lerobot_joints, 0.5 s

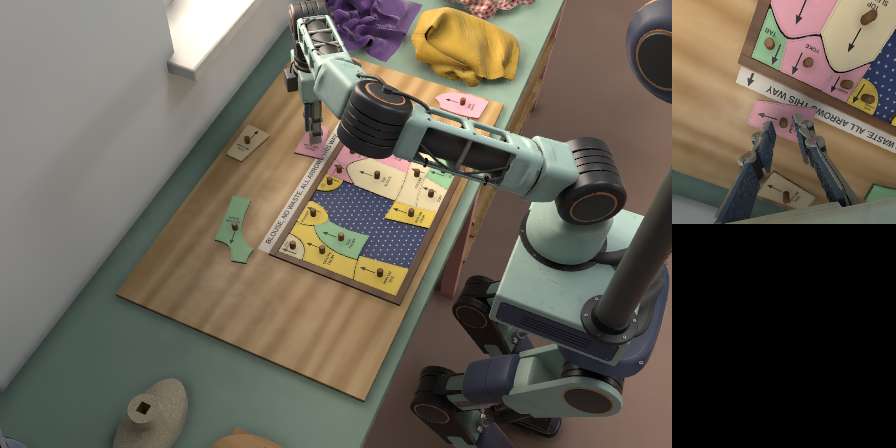R joints -28 68 -73 88 66 75 87, 573 -124 52, 0 0 -100, -64 77 0, 28. Torso joints 269. Base. Camera 62 887 1220, 25 -55 -80, -91 -42 0
{"j1.pos": -28.2, "j2.pos": 68.0, "j3.pos": -72.8, "j4.pos": 87.7, "j5.pos": 66.3, "j6.pos": 75.0, "j7.pos": 87.5, "grip.pos": 20, "t1.pos": 269.0, "forward.pos": 0.0, "left.pos": 0.0, "turn_left.pos": 0.0}

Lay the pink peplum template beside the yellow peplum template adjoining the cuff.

{"j1.pos": -27.9, "j2.pos": 68.8, "j3.pos": -71.7, "j4.pos": 88.0, "j5.pos": 67.0, "j6.pos": 73.8, "j7.pos": 87.2, "grip.pos": 20, "t1.pos": 269.0, "forward.pos": 0.0, "left.pos": 0.0, "turn_left.pos": 0.0}
